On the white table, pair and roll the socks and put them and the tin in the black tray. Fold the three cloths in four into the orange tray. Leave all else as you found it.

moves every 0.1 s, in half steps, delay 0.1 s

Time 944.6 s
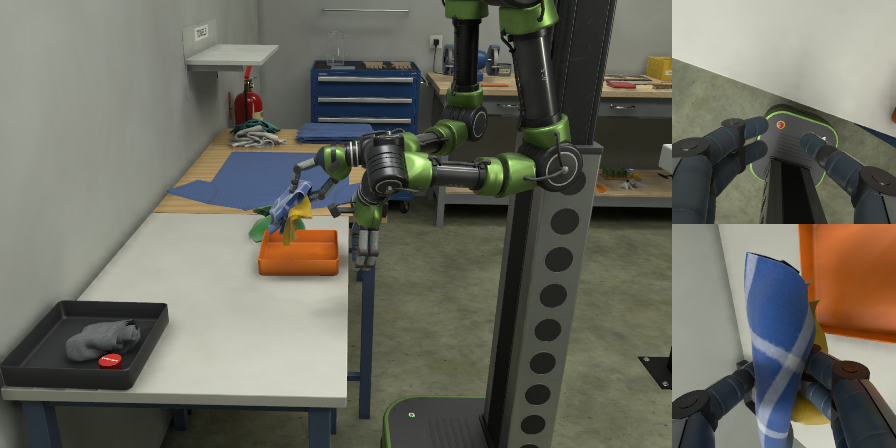C522 R480619600429571501571571499005t500481644i512503646m488503646e589588665 L513637547488599500478497597026t500522646i512478647m488479647e608583551

B505493500
B506492500
B506491500
B506491500
B506492500
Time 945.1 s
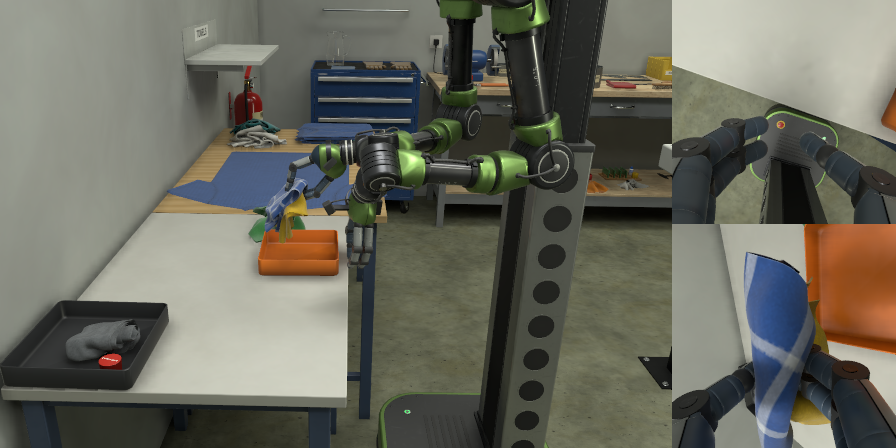C522 R477619604429571501571571499005t500481644i512503646m488503646e586588669 L511637551488599500477497597026t500522646i512478647m488479647e605583555

B506492500
B506492500
B505492500
B505493500
B504494500
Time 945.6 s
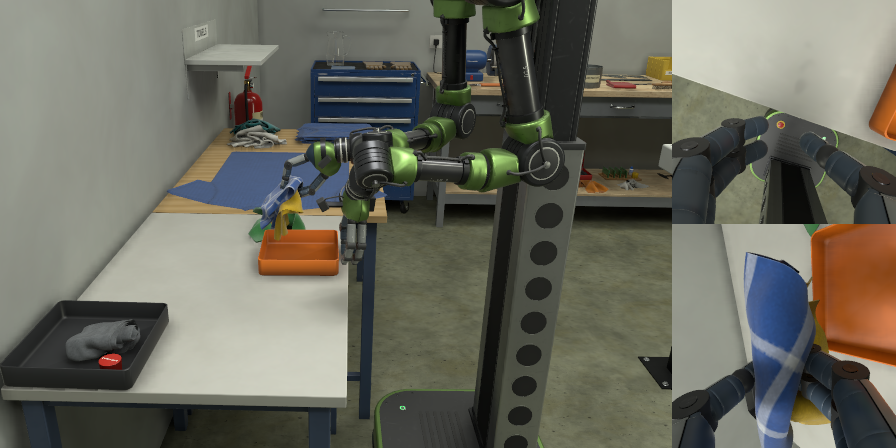C522 R474619609429571501571571499005t500481644i512503646m488503646e583588673 L508637556488599500477497597026t500522646i512478647m488479647e602583559

B503495500
B503496500
hold
B501499500
hold
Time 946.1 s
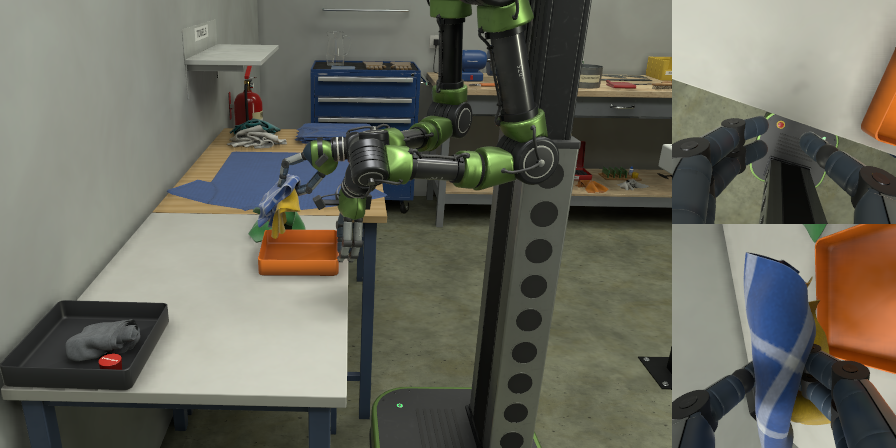C522 R472619611429571501571571499005t500481644i512503646m488503646e581588676 L506637559488599500477497597026t500522646i512478647m488479647e601583562

B501498500
B503496500
B504494500
B505493500
B506492500
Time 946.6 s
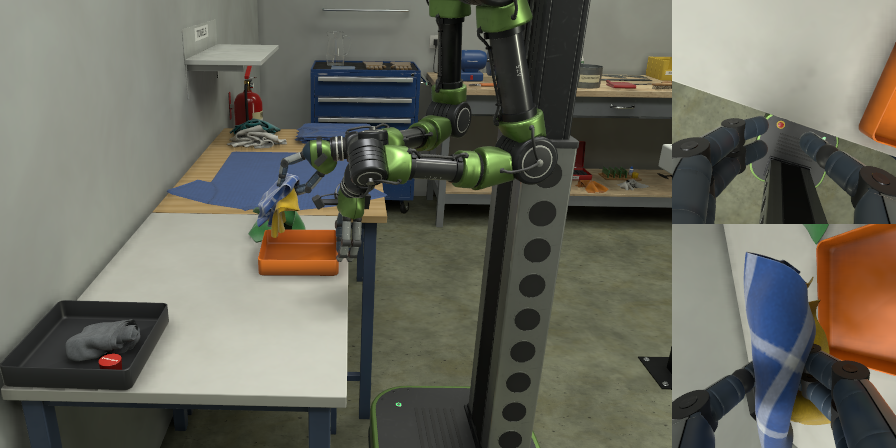C522 R471619613429571501571571499005t500481644i512503646m488503646e579588678 L505637560488599500478497597026t500522646i512478647m488479647e599583564

B506492501
B505493501
B504494500
B503495500
hold
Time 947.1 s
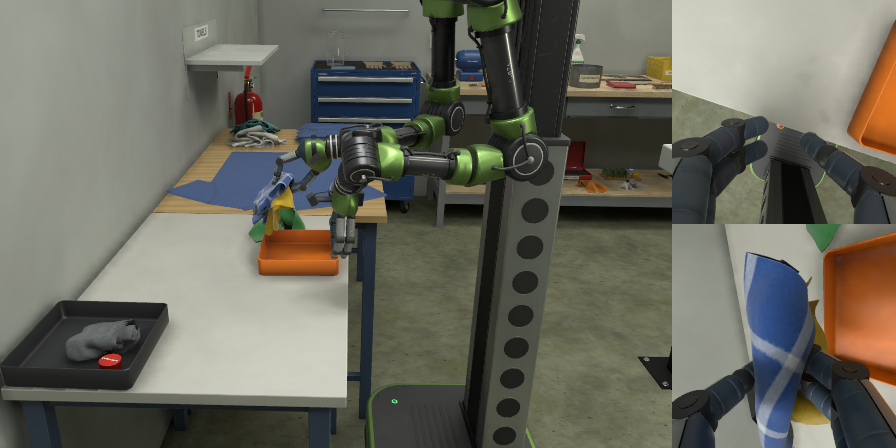C522 R468619617429571501571571499005t500481644i512503646m488503646e577588681 L502637564488599500477497597026t500522646i512478647m488479647e597583567

hold
hold
hold
hold
hold
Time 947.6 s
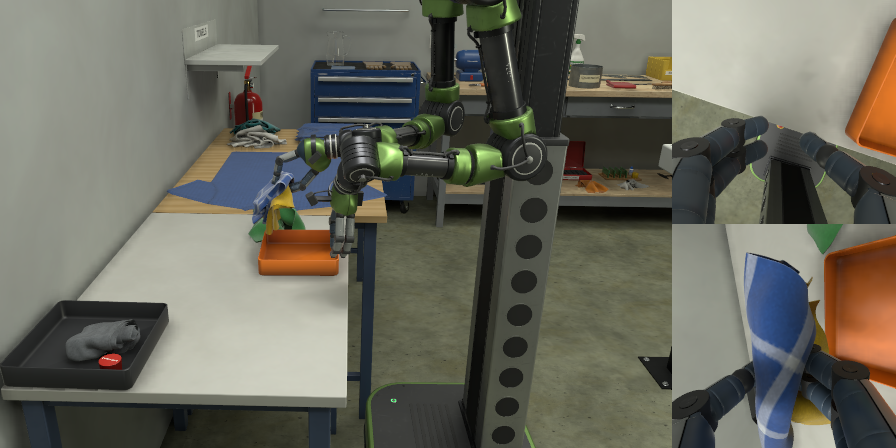C522 R468619617429571501571571499005t500481644i512503646m488503646e577588682 L502637564488599500477497597026t500522646i512478647m488479647e597583568

R502500502
R504502502
R510510502500500502500
R514516504
R520524506500500504500
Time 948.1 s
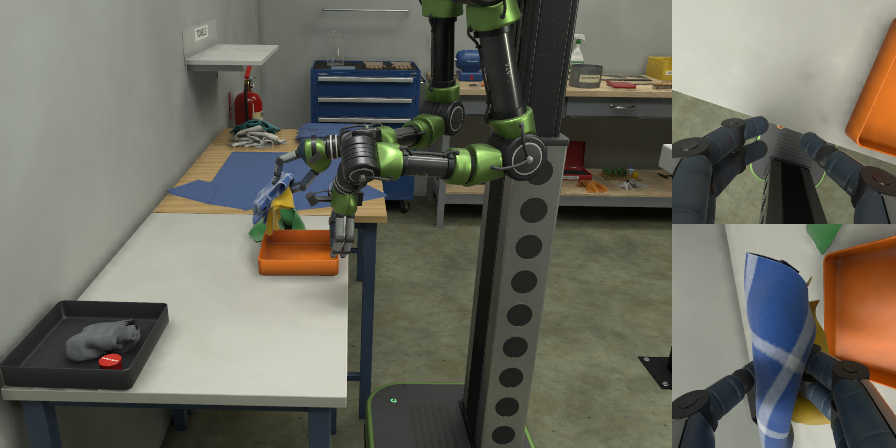C522 R469619617429570501570571499005t500481644i512503646m488503646e577588682 L502637564488599500477497597026t500522646i512478647m488479647e597583568

R522528506
R524532506500500504500
R522532506
R520534506
R516534504500500502500
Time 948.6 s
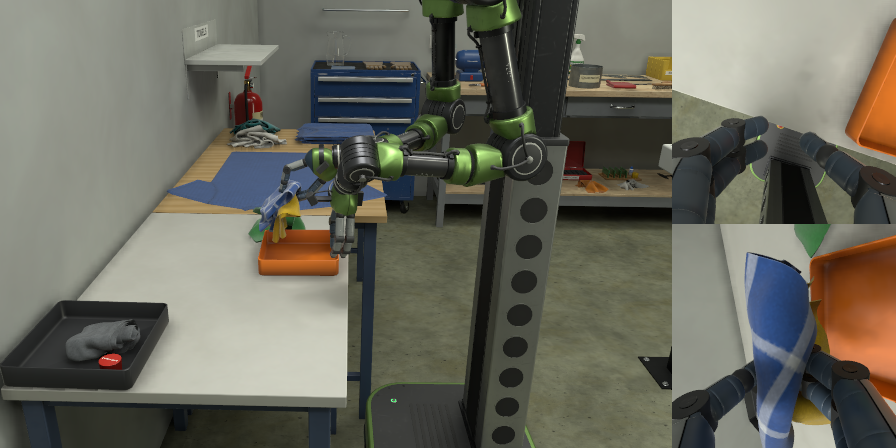C522 R473625618427569501569573499005t500481644i512503646m488503646e578587685 L502637564488599500477497597026t500522646i512478647m488479647e597583568

R512538502
R508538502500500502500
R506538500500500502500
R506536500
R506534500500500502500
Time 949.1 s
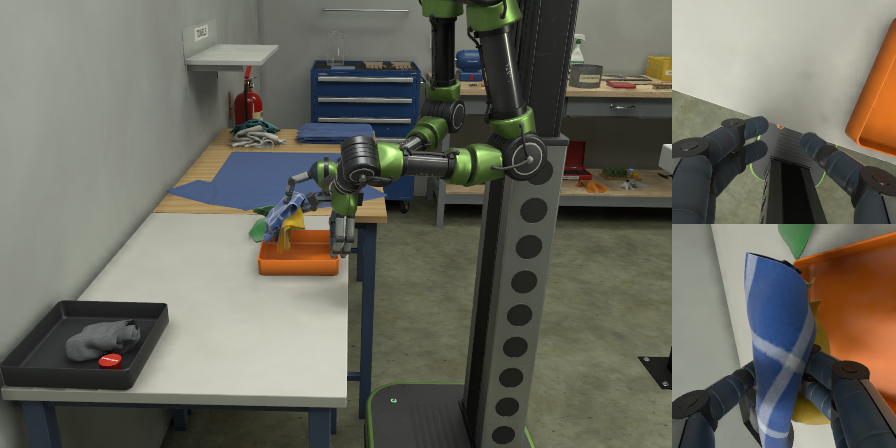C522 R475633619427568501568573499005t500481644i512503646m488503646e578587685 L502637564488599500477497597026t500522646i512478647m488479647e597583568

R504530500
R504520502
R502512502
hold
hold
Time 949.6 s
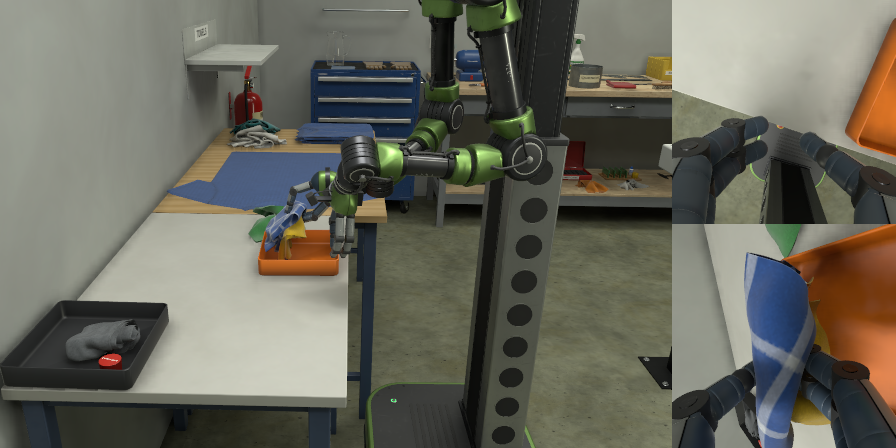C522 R476639619426567501567574499005t500481644i512503646m488503646e577587684 L502637564488599500477497597026t500522646i512478647m488479647e597583568

R502498500
hold
hold
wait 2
R502500500500500502500
hold
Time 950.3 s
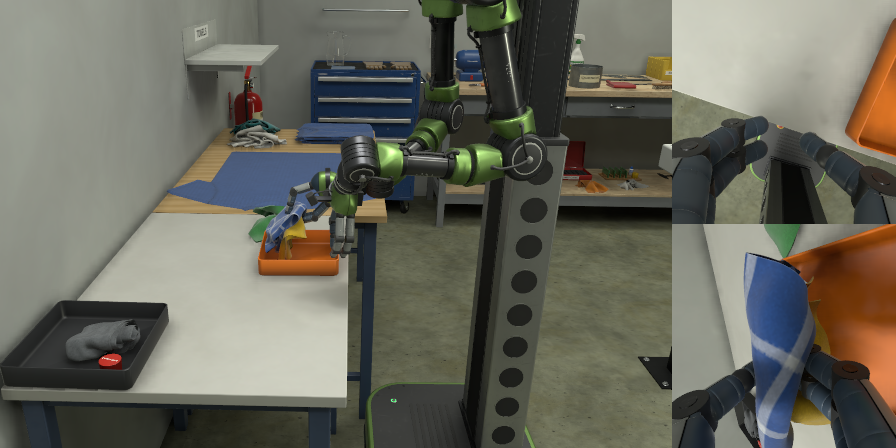C522 R476639619426567501567574499005t500481644i512503646m488503646e577587684 L502637564488599500477497597026t500522646i512478647m488479647e597583568

hold
R500498500
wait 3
R502500500
R504502500
R508506500500500498500
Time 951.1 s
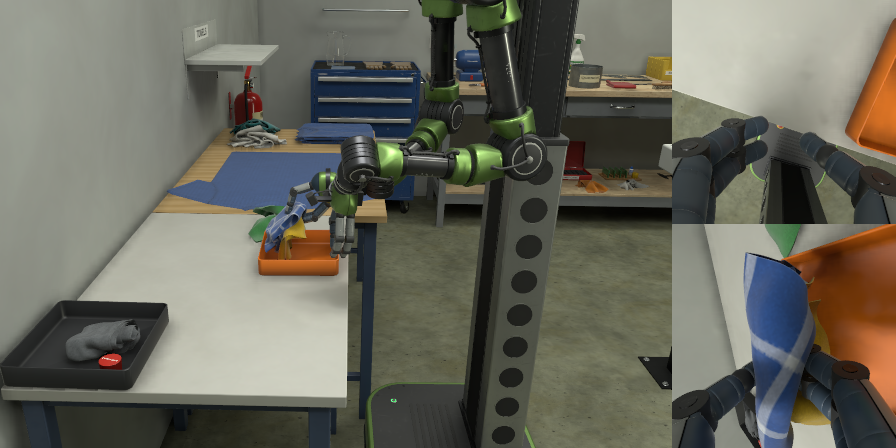C522 R476639619426567501567574499005t500481644i512503646m488503646e577587684 L502637564488599500477497597026t500522646i512478647m488479647e597583568

R510510500500500496500
R514516502
R516520502500500496500
R518522502500500494500
R518522500500500492500
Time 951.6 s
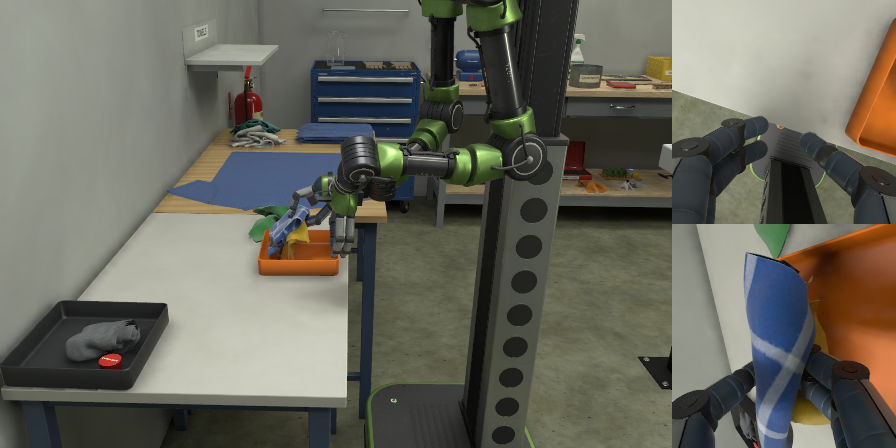C522 R478642619427569501569573499005t500481644i512503646m488503646e577587685 L502637564488599500477497597026t500522646i512478647m488479647e597583568

R518522500500502492500
R518522500500502490500
R516520500498500486500
R516518500500500482500
R516518500500500480500
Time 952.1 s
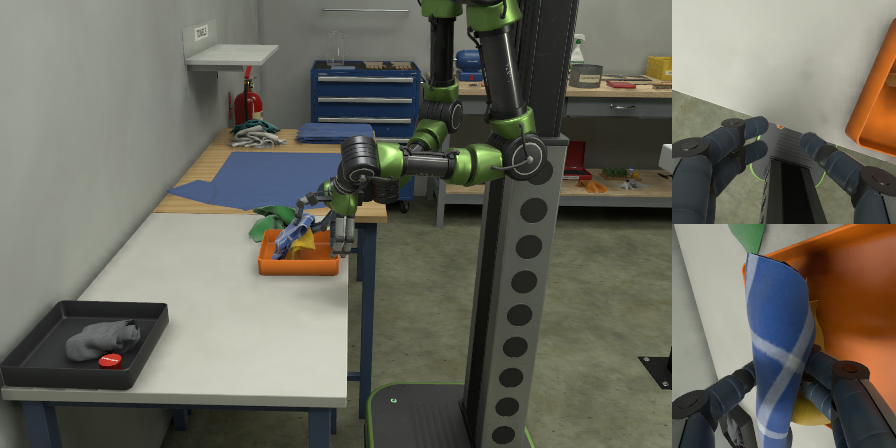C522 R482648619434575501575566499005t500481644i512503646m488503646e577587685 L502637564488599500477497597026t500522646i512478647m488479647e597583568

R514518500500500478500
R514518500500500476500
R514516500500500476500
R512516500500500476500
R512516500498500474500
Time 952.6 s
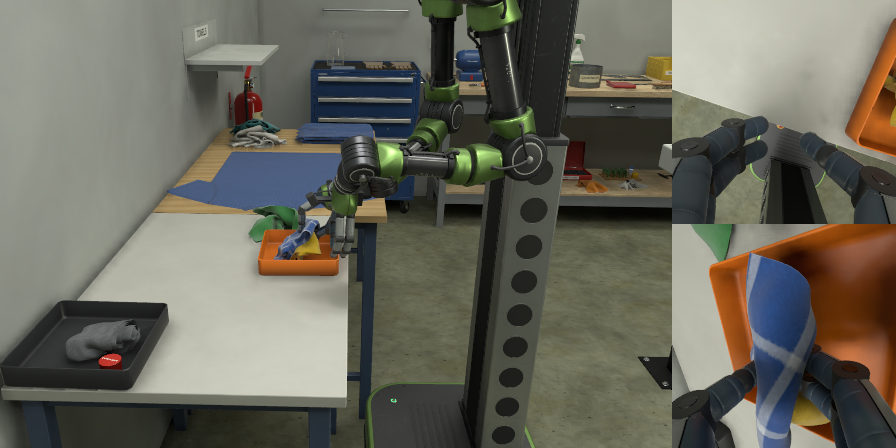C522 R485652619446584501584554498005t500481644i512503646m488503646e577587685 L502637564488599500477497597026t500522646i512478647m488479647e597583568

R508514500498500472500
R508514500500500472500
R506512498500498472500
R506514500500498470500
R504512500500500470500
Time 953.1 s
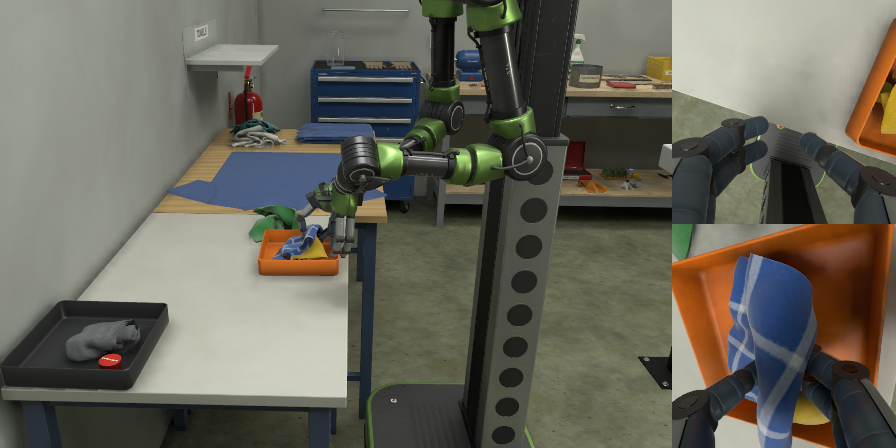C522 R487655619464593501593536498005t500481644i512503646m488503646e577588683 L502637564488599500477497597026t500522646i512478647m488479647e597583568

R504512500500500472500
R504512500500500474500
R504510500500500478500
R502506500500500484500
R504504502500500490500
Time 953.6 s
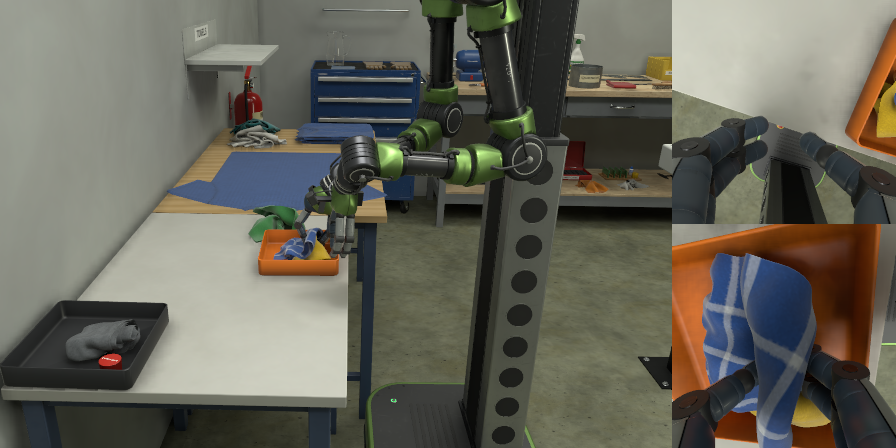C522 R488658619483599500599517498005t500482644i512503646m488504646e574588678 L502637564488599500477497597026t500522646i512478647m488479647e597583568

hold
hold
hold
R500498500
R500496500500500504500
R498488500500500510500
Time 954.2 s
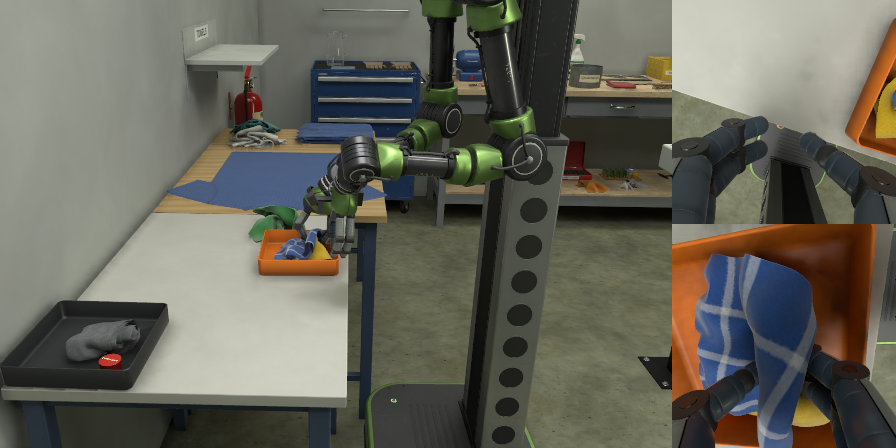C522 R488658619485599500599515498005t500482644i512503646m488504646e574588678 L502637564488599500477497597026t500522646i512478647m488479647e597583568

R496482500500500516500
R492472500500500522500
R492468500500500526500
R490464500500500530500
R488462500500500532500
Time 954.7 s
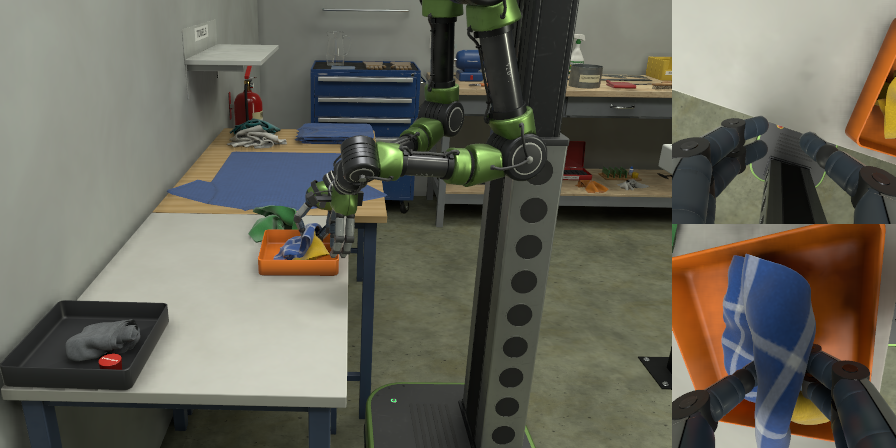C522 R486654619472596500596528498005t500482644i512503646m488504646e576588680 L502637564488599500477497597026t500522646i512478647m488479647e597583568

R484456500500500532500
R482452502500500530500
R478446500500500530500
R476442502500500528500
R474440500500500530500
